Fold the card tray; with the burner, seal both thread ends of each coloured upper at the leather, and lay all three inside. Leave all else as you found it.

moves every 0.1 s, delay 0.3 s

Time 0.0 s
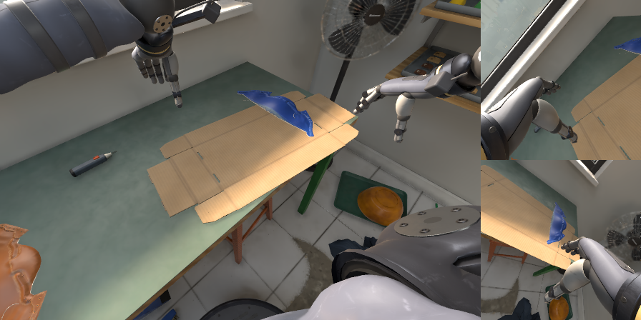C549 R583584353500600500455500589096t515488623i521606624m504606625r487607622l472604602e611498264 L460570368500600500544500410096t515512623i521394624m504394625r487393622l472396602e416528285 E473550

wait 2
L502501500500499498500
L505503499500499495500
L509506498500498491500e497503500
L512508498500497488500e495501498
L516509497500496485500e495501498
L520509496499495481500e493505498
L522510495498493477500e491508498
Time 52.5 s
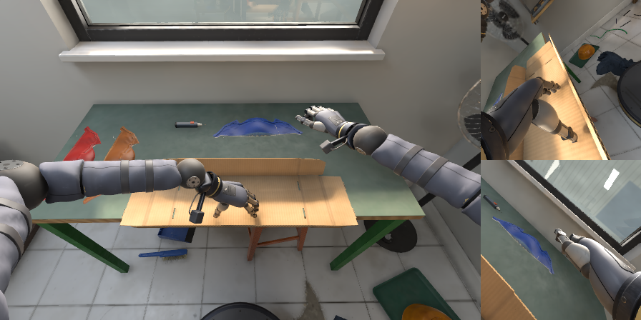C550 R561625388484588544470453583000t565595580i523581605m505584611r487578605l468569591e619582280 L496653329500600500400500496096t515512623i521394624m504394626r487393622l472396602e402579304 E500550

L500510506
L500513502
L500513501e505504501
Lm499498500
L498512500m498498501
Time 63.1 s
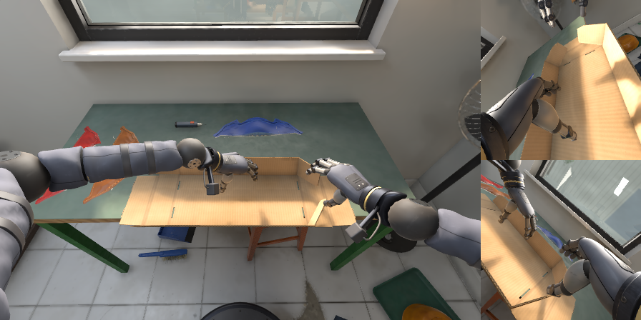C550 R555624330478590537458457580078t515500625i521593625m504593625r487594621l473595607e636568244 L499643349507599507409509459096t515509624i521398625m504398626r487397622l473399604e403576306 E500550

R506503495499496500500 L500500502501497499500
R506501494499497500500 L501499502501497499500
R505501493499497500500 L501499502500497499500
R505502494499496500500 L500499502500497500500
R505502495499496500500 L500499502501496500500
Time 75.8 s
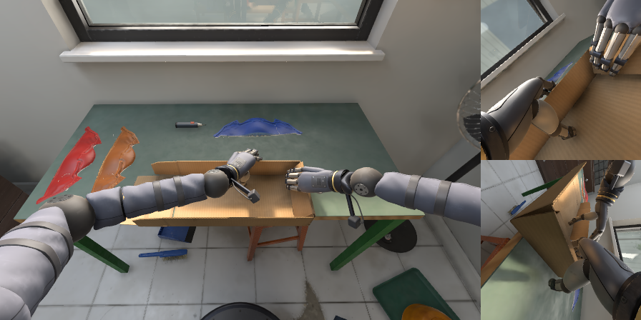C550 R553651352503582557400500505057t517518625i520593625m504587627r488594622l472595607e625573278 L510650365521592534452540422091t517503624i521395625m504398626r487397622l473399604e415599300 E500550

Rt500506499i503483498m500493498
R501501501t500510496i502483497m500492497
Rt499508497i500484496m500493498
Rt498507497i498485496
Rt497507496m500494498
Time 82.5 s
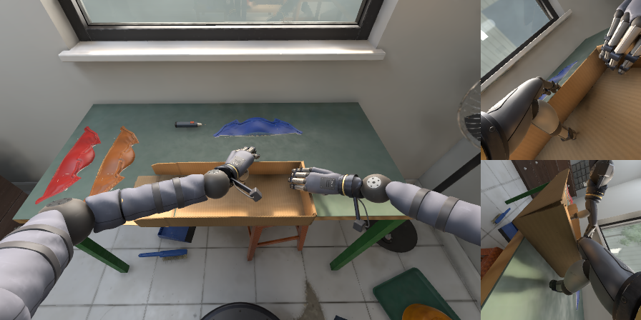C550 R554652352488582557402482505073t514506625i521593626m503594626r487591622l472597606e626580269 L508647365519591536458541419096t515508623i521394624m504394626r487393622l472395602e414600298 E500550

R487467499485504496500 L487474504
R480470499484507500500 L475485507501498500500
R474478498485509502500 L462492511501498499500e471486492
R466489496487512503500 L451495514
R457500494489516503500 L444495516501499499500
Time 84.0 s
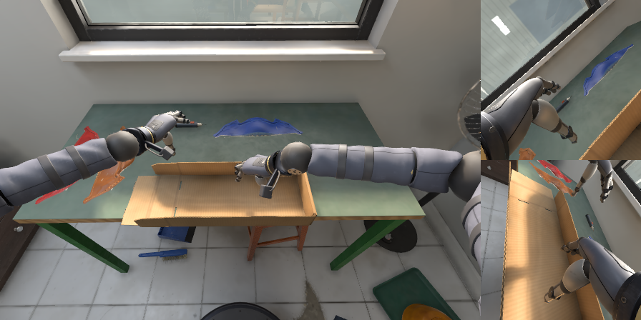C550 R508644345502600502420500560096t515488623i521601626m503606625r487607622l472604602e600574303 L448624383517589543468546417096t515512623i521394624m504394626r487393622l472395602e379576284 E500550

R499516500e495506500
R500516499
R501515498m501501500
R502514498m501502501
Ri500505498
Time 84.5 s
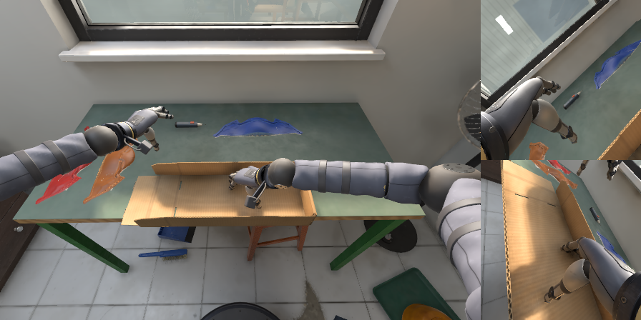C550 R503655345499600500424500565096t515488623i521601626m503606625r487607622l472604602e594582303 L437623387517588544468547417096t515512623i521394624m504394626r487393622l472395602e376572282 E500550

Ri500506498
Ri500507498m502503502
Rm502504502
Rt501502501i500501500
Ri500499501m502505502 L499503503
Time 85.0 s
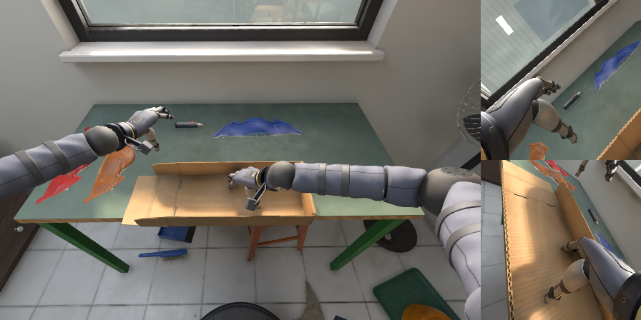C550 R503656346498600502424497565096t515487623i521603625m503604624r487607622l472604602e594584303 L437623387517588544468547418096t515512623i521394624m504394626r487393622l472395602e376572283 E500550

Rt500502501m502505501 L499503504
Rm502506501
hold
hold
Rt500502501m501507500 L501515502t500492501i500506501m500506499r500507500l500505503
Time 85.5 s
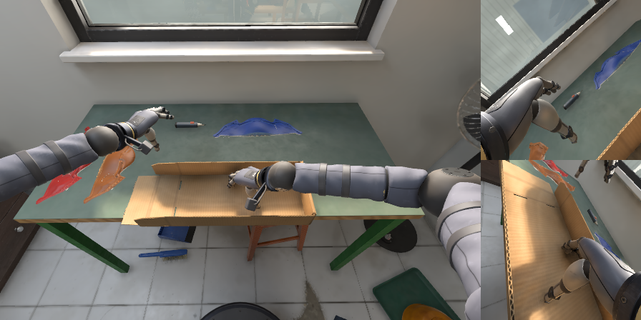C550 R503655346497600503425496566096t515487623i521606624m504604626r487607622l472604602e595584303 L437623388517588544468547418096t515512623i521394624m504394626r487393622l472395602e376572283 E500550

L502528502t500487501i500512501m500511499r500512500l500509505
L502535502t500493501i500507501m500511500r500511500
Rm501508499 L500533502500499500500i500505500r500505500l500504502
L498527499r500502500l500502501
L497518495
L495509484t500500499i500501500
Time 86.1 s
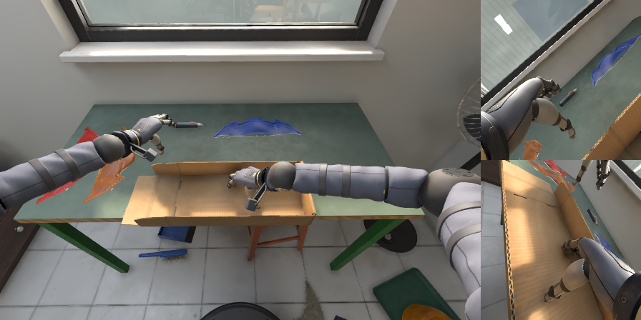C550 R503655346497600503425496566096t515488623i521606624m504605626r487607622l472604602e595584303 L438631387517588544468547418084t514503624i521404626m504404625r487404622l472403606e379578283 E500550

Rt500503501 L496503473t500498500i500499500e486500477
Rm501502501 L503499466t500494501i500503500m500502500
Rm501500501 L513498464t501487502i500507501m500504500
R503512499498500498500t501504501m501498501 L524499469t501482501i500511501m500505500
Rm501496502 L533500477t501487500i500507500
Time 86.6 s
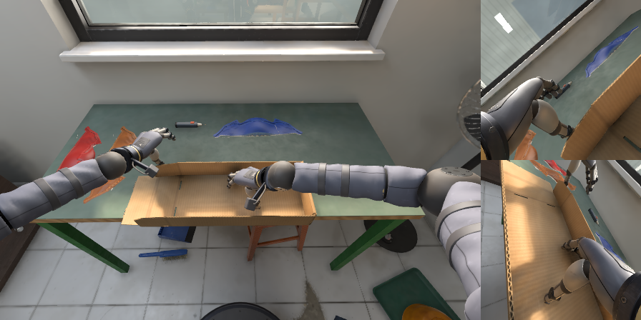C550 R503656345498600502424497565096t515487623i521606624m504611624r487607622l472604602e594584303 L436639380516588544469547417081t515502625i521406626m504406625r488406622l472405607e377584276 E500550

Rm500495502 L540501489t501511498i500494499m500497500
Rt502505502m500493503 L542501501t502518498
Rm500492503 L539502513t503519497m500496500
Rt502506502m500491503 L533503520t503511498e523511526
Rm499490503 L522501519e517505521
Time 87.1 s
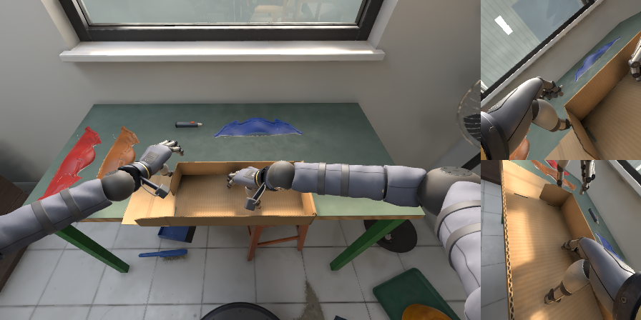C550 R503656346499600502425497566096t514486622i521606624m505613624r487607622l472604602e594584303 L449638366516588544469547417060t513487626i521414626m504411625r488406622l472405607e377589270 E500550

R503513498m499489502 L510498513t502501500
Rt501507502m499488502 L499493501t501497500
Rm499487502 L493486492t501495501
Rm499486503 L491478490t500495501
Rt502509503m499485503 L493474492t500495501
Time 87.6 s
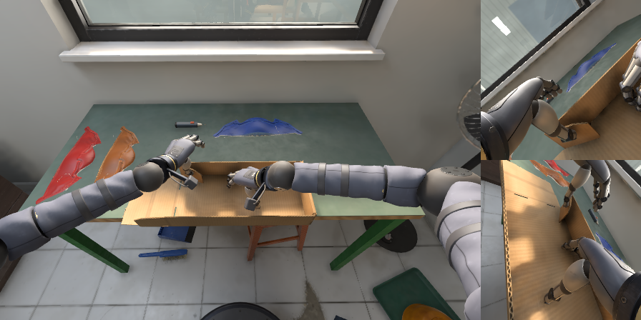C550 R503655346498600502424497565096t515486622i521606624m505612624r487607622l472604602e594584303 L464638372516588544469547417086t516508623i521407625m504407625r488406622l472405607e386595280 E500550

L493480490t499496501
Rt503510503m500484503 L491489484
Rt503511503m500483503 L485498473
Rm500482503 L479502462
Rt503512503m500481503 L475504451e473479458
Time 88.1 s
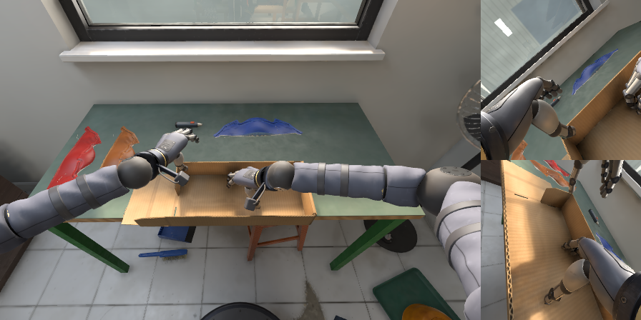C550 R503656346498600502424497565096t514486622i521606624m504611624r487607622l472604602e594584303 L460627367516588544469547417079t516501624i521407625m504407625r488406622l472405607e380588277 E500550

Rm500480503 L473504446e473470455
Rt503513504m500479503 L472505445
Rt503514504m500479503 L473505447
Rm500480503 L477505456
Rt502514504 L483506467
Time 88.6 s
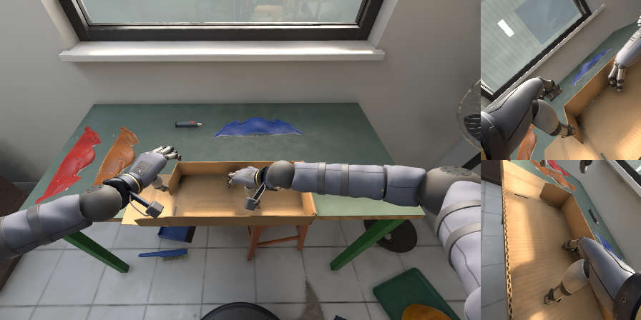C550 R503655346498600502424497565096t515486622i521606624m504610624r487607622l472604602e594584303 L449627345516588545469547417078t515500624i521407625m504407625r488406622l472405607e368579259 E500550

L489512480
L494519490
R504514498 L497525498
Rt502511502m499486502 L498526502
Rm499487502 L497518510
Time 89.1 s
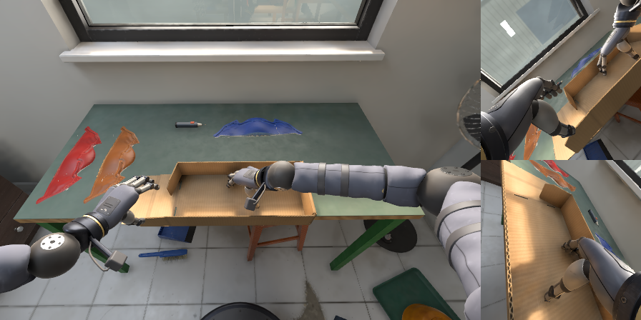C550 R503655346498600503424497565096t515489623i521606624m504604625r487607622l472604602e594584303 L438630323516588545469547418078t515500624i521407625m504407625r488406622l472405607e361562245 E500550

Rt502510502 L495508519
Rm499488502 L498501531
Rt502509502m500489502 L503499538
L513498540
Rm500490502 L523498536t499498500e512525527
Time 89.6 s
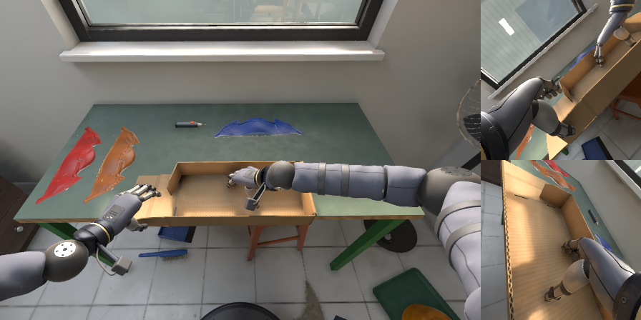C550 R503655346498600503424497565096t515490623i521606624m504603625r487607622l472604602e594584303 L436639326516588544469547417078t515500624i521407625m504407625r488406622l472405607e363569245 E500550

Rm500491502 L533499526
L540499515t499497500
Rt502509502m499492502 L541501502
Rt502508502m499493503 L539501491t501497501
Rt502506501 L532502483
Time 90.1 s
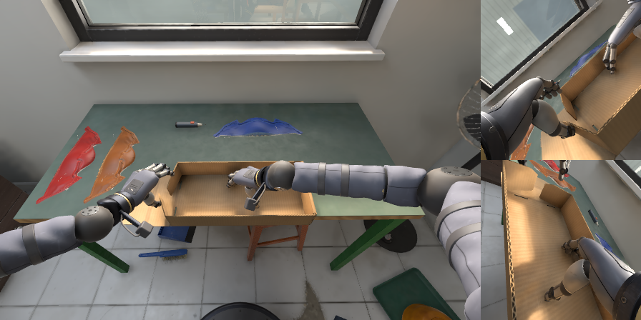C550 R503655346498600503424497565096t515490623i521606624m504603625r487607622l472604602e595584303 L445638343516588544469547417079t514501624i521407625m504407625r488406622l472405607e368581257 E500550

Rt502505501m499494502 L522502482t502499501
Rt502503500m499495502 L509499492t502500500
Rt502502500 L499494504t502501500e498494504
Rm499496502 L494485511
L493478512
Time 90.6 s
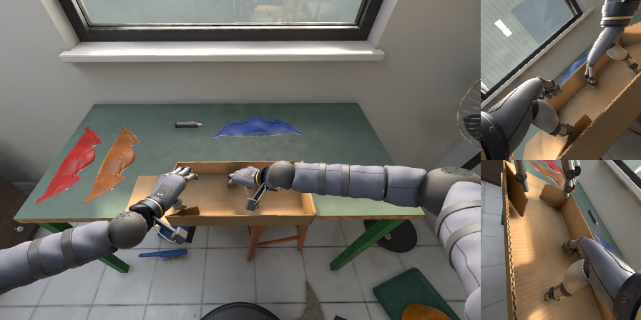C550 R502655346498600503424496565096t515490623i521606624m504603626r487607622l472604602e594584303 L463638338516588544469547417076t514498625i521407625m504407625r488406622l472405607e375593262 E500550

Rm499497501 L492477508499501499500t501502499
Rm499498501 L490480502499503499500
Rt502503501 L484490494498508498500t500501500
Rm499499501 L476499486497514497500
L465506477496520496500t499500500
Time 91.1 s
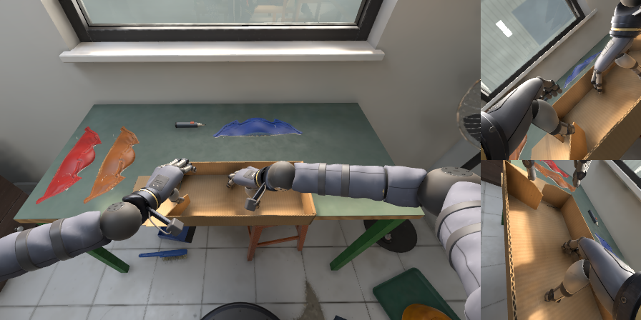C550 R503655346498600503424496565096t515489623i521606624m504604626r487607622l472604602e594584303 L461630340517588544469547417077t516499625i521407625m504407625r488406622l472405607e373587264 E500550

Rm499500501 L457509470495525494500
Rm499501501 L452511466493527494500
L451511465492528494500
Rt502502500m500501501 L452510466493528494500
Rm500502501 L452511466493528494500
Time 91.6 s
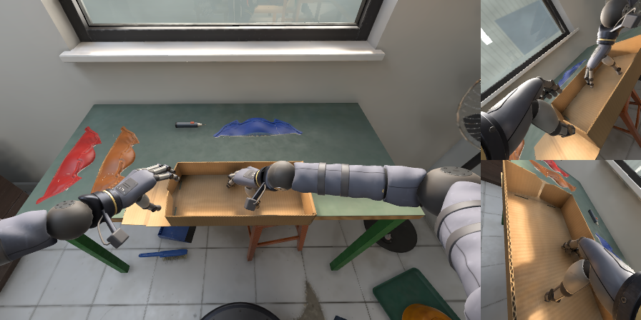C550 R503655346498600503424497565096t515489623i521606624m504604625r487607622l472604602e594584303 L447628330533589532449545427078t515500624i521407625m504407625r488406622l472405607e362566250 E500550

L457511470493525494500
Rm499502501 L465511476494521495500
Rm499503501 L477515484499512497500
L488522490503502497500
L496534493509494495500
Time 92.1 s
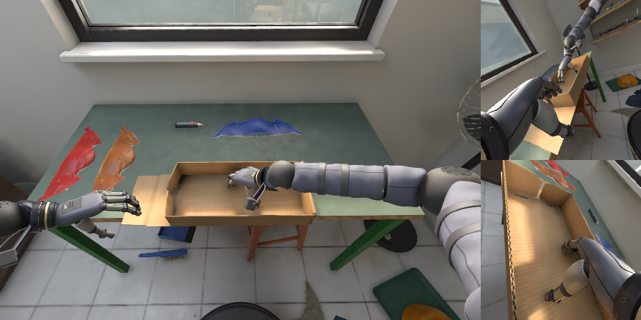C550 R503655346498600502424497565096t515490622i521606624m504605625r487607622l472604602e594584303 L422633311550586501424545454078t515500624i521407625m504407625r488406622l472405607e360555244 E500550

Rt502502501m499504501 L499546494514488494500
L499555493516484494500
Rt503502501 L499558493517483494500
L500551497515486495500
Rm498505500 L501540503511489497500
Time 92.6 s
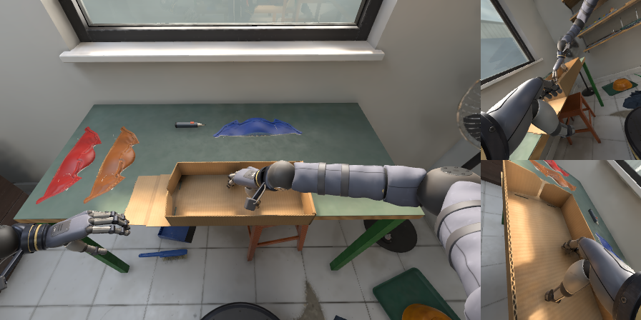C550 R503655346498600502424497565096t515490622i521606624m504605625r487607622l472604602e594584303 L416646304558581509427556460078t515500624i521407625m504407625r488406622l472405607e361562244 E500550

L501528513506494499500
Rm498506500 L501520520
L501510524
Rt503501500 L501503521
Rm499507500 L500500514
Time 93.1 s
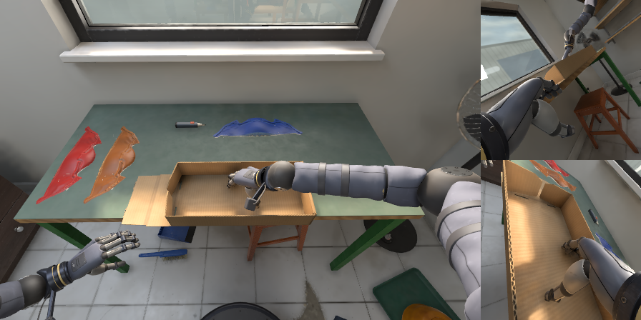C550 R503655346498600502424497565096t515490623i521606624m504605625r487607622l472604602e594584303 L416670305559571540442571460078t515500624i521407625m504407625r488406622l472405607e368585243 E500550

hold
L500500504
hold
hold
Lr498498500
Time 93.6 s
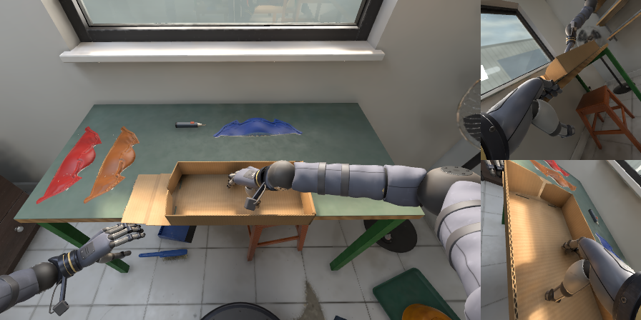C550 R503655346498600502424497565096t515491623i521606624m504606625r487607622l472604602e594584303 L416672312558571540441571461078t515500624i521407625m504407625r488407622l472405607e370590246 E500550

Rm499507500
hold
Rt504500500
Rm500506500
Rm500503500
Rm500501500 Lr498498499
Rm500498500
Rm500497501
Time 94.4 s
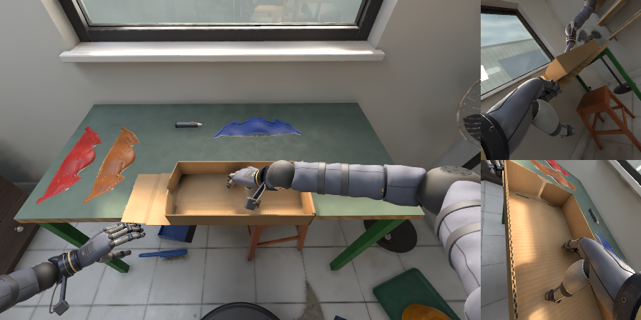C550 R503655346499600502424498565096t515491622i521606624m503611625r487607622l472604602e594584303 L416672313558570540441571461078t515500624i521407625m504407625r488407622l472405607e370589246 E500550

Rm500496501
Rm500495502
Rm500494502
Rm501492502 Lr498498500
Rm501491502
hold
Rt502501501m501490503
Rm500489503
Rm500488503
Rt502502500m501488502 Lr498499501
Rm501487502
L499496503
Rm501486503 L496487503r499500500
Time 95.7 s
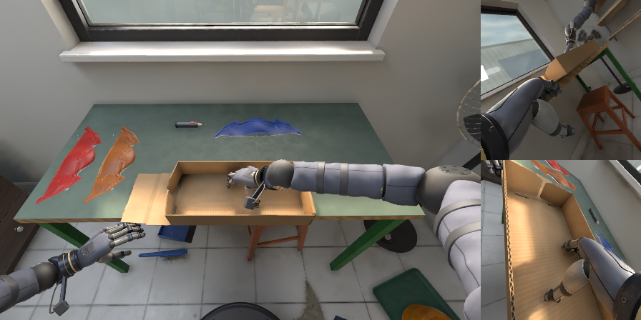C550 R503655346499600502424498565096t516489622i521606624m504610625r487607622l472604602e594583303 L417672312558571540441571461078t515500624i521407625m504407625r487405622l472405607e370589246 E500550

Rm501485503 L493479505
Rm501484503 L493475506r499500499
Rt501503501m501483503 L497472507499500500500
Rm501482503 L501469509499500501500
Rm501482503 L506466513497499503500r500497499
Rm501481503 L512464516495496506500
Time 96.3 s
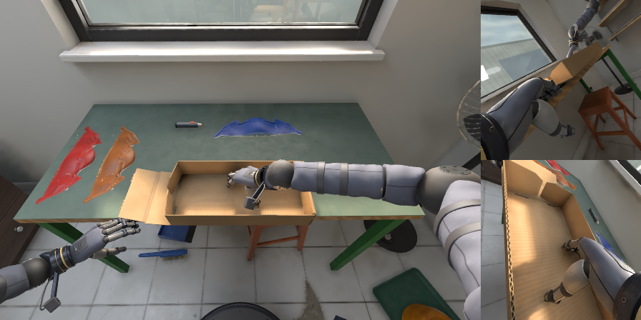C550 R503655346499600502424498565096t516489622i521606624m504610624r487607622l472604602e594584303 L414664314558571540441571460078t515500624i521407625m504407625r487407622l472405607e367583245 E500550

L517463517493494508500m499496500r501500500
Rm501482502 L519465516492494510500
Rm501483502 L522468515492493509500
Rm501484502 L527473513493491508500i500498500
Rt501503500 L531477512493491508500m500501500
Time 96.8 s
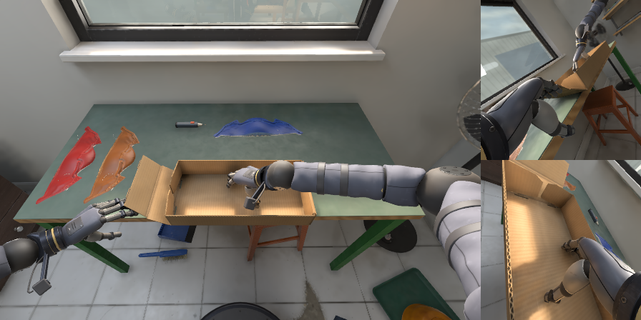C550 R503655346498600502424497565096t516488622i521606624m504607625r487607622l472604602e594584303 L418647319550578538438563453077t515500624i521407625m504408626r487405621l472405607e362566244 E500550

L533480512493492509500
Rm501489502 L529484512494494509500i500497499
L520491509495497508500i501497499
Rm501490503 L512496508497500507500
Rm501491503 L509499508497502506500i501497500e501504512
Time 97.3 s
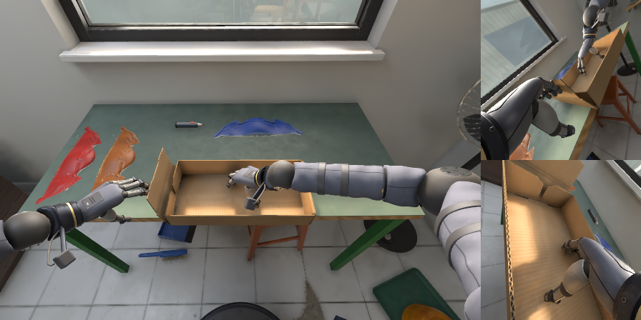C550 R503655346498600503424497565096t516489622i521606624m504603625r487607622l472604602e594584303 L432633326531589533437545437077t515500624i521408626m504406626r487406621l472405607e361557244 E500550

L509500507497501506500e502504513
Rm501492502 L510499508498501506500
Rm501493502 L510499507498501506500
Rm501494502 L513501511498503509500i500496500
L519504517497507514500
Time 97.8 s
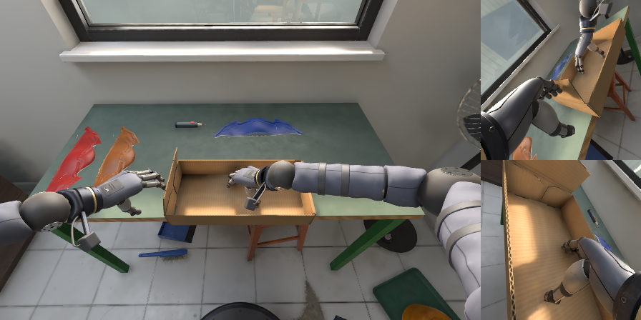C550 R503655346498600503424496565096t516489622i521606624m504603626r487607622l472604602e595584303 L439630329518594527433532433077t515500624i521408625m504407626r487406621l472405607e362560249 E500550

Rm502495502 L522508521497512517500i501494499
Rm502496501 L520511522499514517500
L514513521503516515500i502494499
Rm501497501 L507515519506518512500i501495499
L502517518508518509500
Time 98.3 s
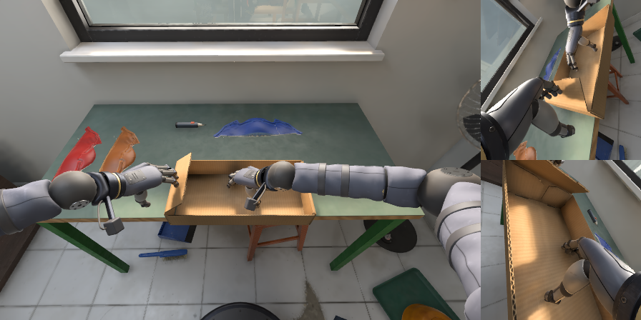C550 R503655346498600503425496565096t516490622i521606624m504603626r487607622l472604602e595584303 L446631334501597523422515440077t515500624i520409626m504407626r487406621l472405607e366568262 E500550

Rm501498502 L500519518509518508500
Rt500502501 L498520518510516506500i500501500
L496520517510513504500
Rm501499501 L494521515509511503500i500503501
L494521514508511502500i500504501
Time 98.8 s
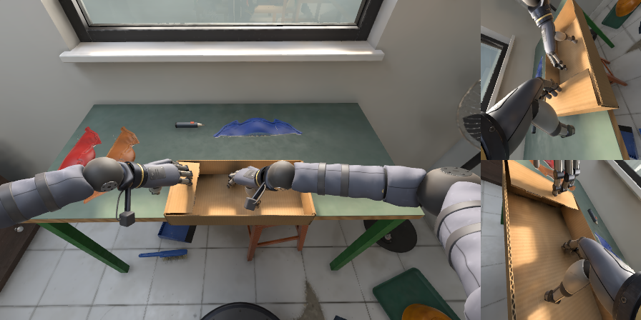C550 R503655346498600503425497566096t516490622i521606624m504604625r487607622l472604602e594584303 L449638343490593535405502468080t515500624i522402624m504407626r487406621l472405607e371574273 E500550

Rm501500501 L494521515508511502500i500505501
Rm501500501 L494520515508510502500i499505501
Rm501501501 L495516512507507502500i499506501
hold
Rm501502501 L498504504i500506501
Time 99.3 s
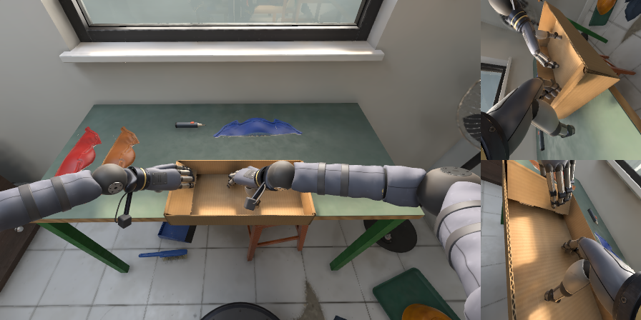C550 R503655346498600502425497566096t516491623i521606624m504604625r487607622l472604602e594584303 L448648351496585552400501491080t515500624i522403625m504407626r487406621l472405607e373576276 E500550

hold
Rm501502501
Rm501503501 Lt501491500i500499500m500506500
Lt503476500i500499500m500514500
Lt503473501m498509503
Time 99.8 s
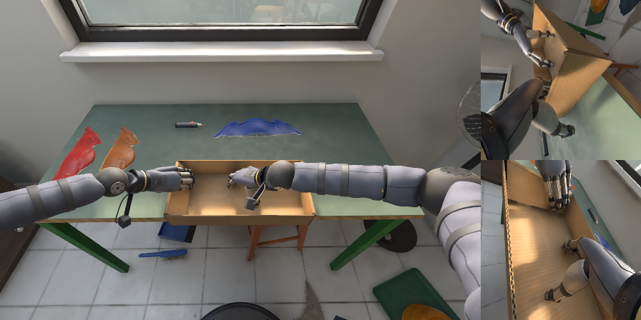C550 R503655346498600502425497566096t516491623i521606624m504604625r487607622l472604602e594584303 L447651354498582558400500497078t515500624i521406625m504407626r487406621l472405607e374577277 E500550

Rm501504501 Lt502476500i500513500m499516497
Lt502478499i501517501m499517497
Rm501504500 Lt502484498i502515501m500515497
Rm501505500 Li503517499
Lt501492498i503517498m500508498
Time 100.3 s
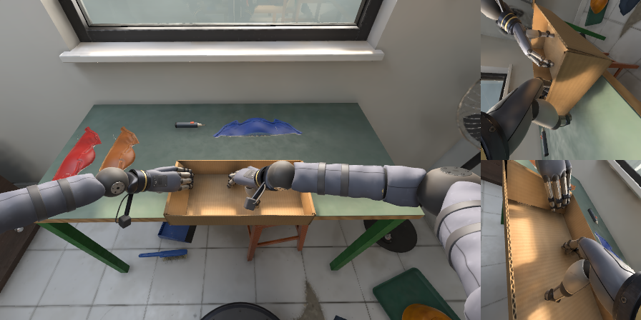C550 R503655346498600502425497566096t516491623i521606624m504605626r487607622l472604602e594584303 L447651354498582558400500497047t518473625i521408626m503414627r487406621l472405607e374577277 E500550

Lt501487495i502517497m500509497
Rm500506500 L499501501499501500500t500485494i501517497m500510497
Lt498483494i499516497m500510497
Lt497481492
L498502500500500500500t496479491
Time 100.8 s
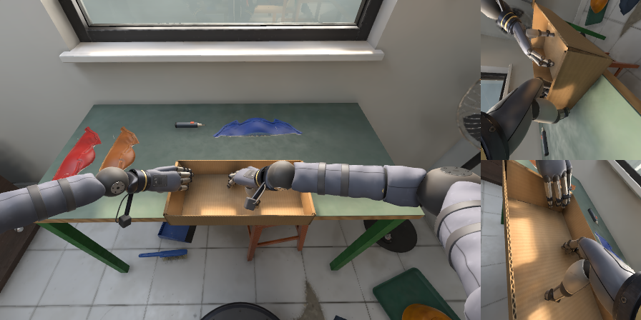C550 R503655346498600502425497566096t516491623i521606624m504605625r487607622l472604602e594584303 L447651354498582558400500497021t520462625i526424626m502428624r487406621l472405607e374577277 E500550

Rm500507500
hold
hold
L497500501t498490496i495510498m503502501r500509500l500508502
Rm501507500 L496499501t500476488i494518495m503506499r500517500l500516502
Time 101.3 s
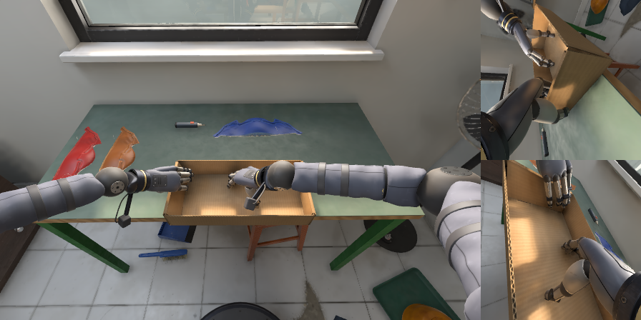C550 R503655346498600502425497566096t516491623i521606624m504605625r487607622l472604602e594584303 L447651354499582558400501497019t519461624i526425626m502429624r487406621l472405607e374577277 E500550

L495497501t502465479i495526492m502510497r500524500l500522501
Rt501501500 L495497501t502466481m501512496r500518500l500517500
Rm500500501 L495496502t501468482m501513496
Rm499497501 L496495502r501505499
Rm499496501 L497494503i499523493r501506498
Rm499494501 L497493503i499521494m501511497
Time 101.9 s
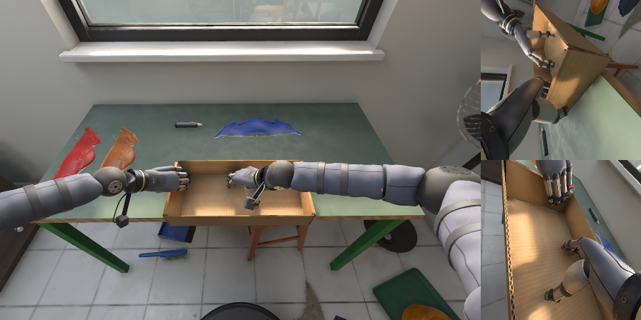C550 R503655345499600501425498566096t516491623i521606624m505613625r487607622l472604602e594583303 L446651353499582557400500498017t519458623i522425626m503427625r487429622l472428609e374576276 E500550

Rm499493501 L499492503
Rm499492502 L499493502t500476485m500509497r500505499l500502500
Rm498491502
Rm498490503 Lm500510496
Rm498489503 L498495503r500506499l501503500
